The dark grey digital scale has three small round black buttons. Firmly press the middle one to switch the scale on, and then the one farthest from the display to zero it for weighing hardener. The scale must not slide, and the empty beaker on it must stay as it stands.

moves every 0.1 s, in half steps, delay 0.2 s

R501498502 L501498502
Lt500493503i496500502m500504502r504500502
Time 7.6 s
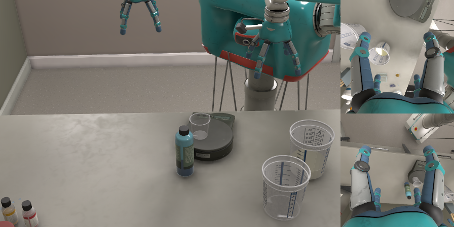C536 R472671597500600500576500435126t500427623i572500623m500572623r428500623e463632668 L559676537501600500424500565126t500573623i573500623m500427623r427500623e630635544

Lt500469509i483500506m500517506r517500506
Lt500441506i464500509m500536509r536500509
Lt500422491i454500506m500546506r546500506
Lt500432480i458500502m500542502r542500502
hold
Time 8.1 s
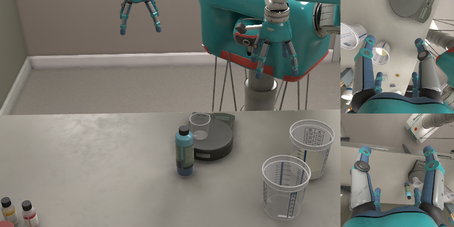C536 R472671597500600500576500435126t500427623i572500623m500572623r428500623e463632668 L559676537501600501424500565073t500533632i553500630m500447630r447500630e630635544

Li493500500m500507500r507500500
Lt500494495i497500499m500503499r503500499
Lt500501501i492500493m500511492r508500493
Lt500510506i493500478m500510478r507500478
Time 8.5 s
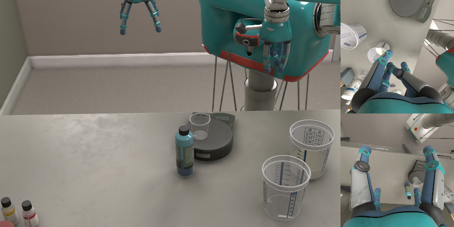C536 R472671597500600500576500435126t500427623i572500623m500572623r428500623e463632668 L559676537501600501424500565000t500482615i522500631m500475632r478500631e630635544

Lt500517509i496500465m500504464r504500465
Lt500517508i506500467m500502465r494500467
Lt500515507m500504473
Lt500504501i506500491m500499488r494500491
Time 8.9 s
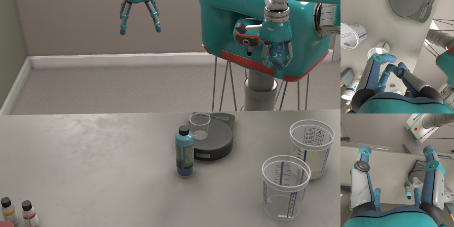C536 R472671597500600500576500435126t500427623i572500623m500572623r428500623e463632668 L559676537501600501424500565000t500488618i512500606m500479612r488500606e630635544

Lt500503501m500498496
hold
L491504510499496503500
L475516526499488507500
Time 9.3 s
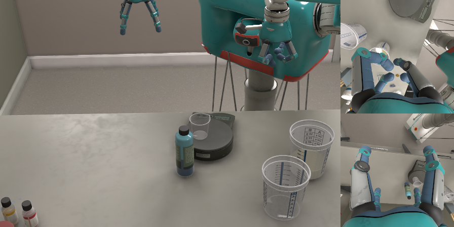C536 R472671597500600500576500435126t500427623i572500623m500572623r428500623e463632668 L559676537501600501424500565004t500498622i519500591m500481592r481500591e630635544

L458532543499482512500
L445546555499478513500
L440554557498474516500
L440556557498472516500e463496501
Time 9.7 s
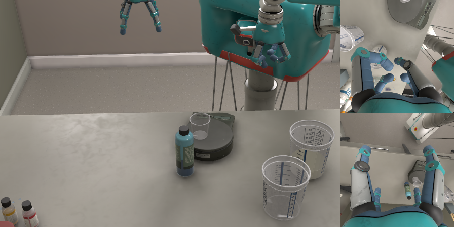C536 R472671597500600500576500435126t500427623i572500623m500572623r428500623e463632668 L552682544495600499418496557006t500500623i519500591m500481591r481500591e627636544

L442560556498472516500
L444562555499474518500
L446568552499474518500
L449572549498472516500
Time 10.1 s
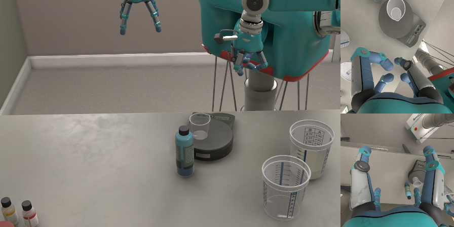C536 R472671597500600500576500435126t500427623i572500623m500572623r428500623e463632668 L538695556483599496409486539006t500500623i519500591m500481591r481500591e617636544

L453576547498472516500
L456578543499472518500e436510508
R503496501 L463576536498474516500e435512511
L470570531499478513500e439518510
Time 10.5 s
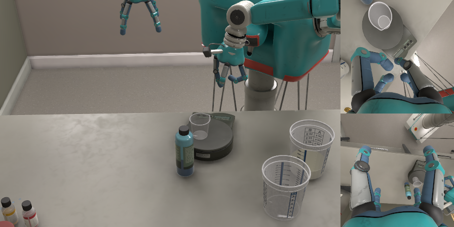C536 R472671597500600500576500435126t500427623i572500623m500572623r428500623e463632668 L527712567473596490405475520006t500500623i519500591m500481591r481500591e603638545

L477556523500484511500
L487540515499490507500
L494524507500494504500
L497508503499496503500
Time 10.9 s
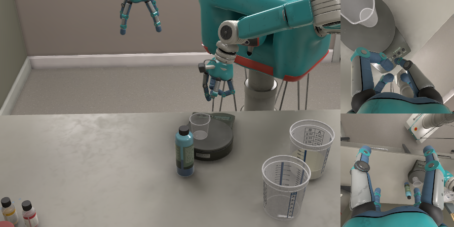C536 R472671597500600500576500435126t500427623i572500623m500572623r428500623e463632668 L521726572466593486406467507006t500500623i519500591m500481591r481500591e592642546

L501498502
hold
hold
hold
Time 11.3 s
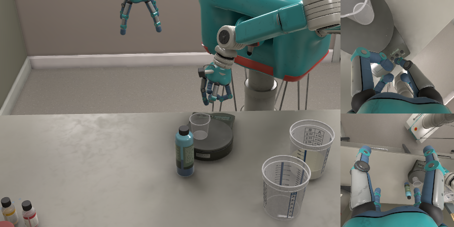C536 R472671597500600500576500435126t500427623i572500623m500572623r428500623e463632668 L520729573465592484406466505006t500500623i519500591m500481591r481500591e591643546

hold
L501494502
hold
L503494501
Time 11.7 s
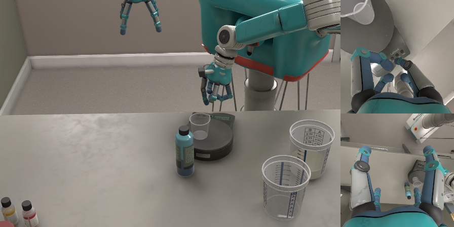C536 R472671597500600500576500435126t500427623i572500623m500572623r428500623e463632668 L520729573465592484406466505006t500500623i519500591m500481591r481500591e591643546

hold
hold
L496510502
L493524503
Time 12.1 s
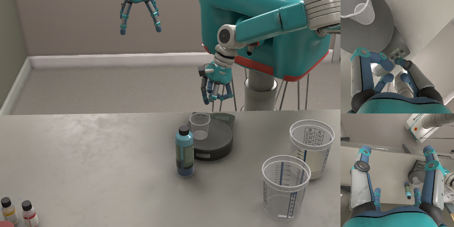C536 R472671597500600500576500435126t500427623i572500623m500572623r428500623e463632668 L520728573465592484406466505006t500500623i519500591m500481591r481500591e592642546

L493528503
L495526502
L497522503
L501520502
